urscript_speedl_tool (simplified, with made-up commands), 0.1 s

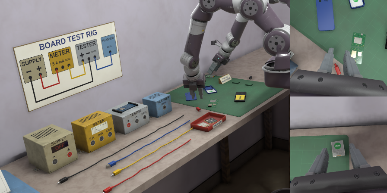R 308 646 2137, -48 81 34, 60 1 80, 54. L 168 630 1712, 13 89 43, 95 1 -30, 28. Base. Camera 686, -4 33 94, 99 12 0

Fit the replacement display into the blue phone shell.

right: speedl(in_tool([-0.031, -0.008, 0.046, 0.00, -0.05, -0.01]), a=5)
right: rq_move(108)
left: speedl(in_tool([0.000, 0.000, 0.000, 0.00, 0.00, 0.00]), a=5)
left: rq_move(179)
set_base([0.000, 0.000, 0.00])
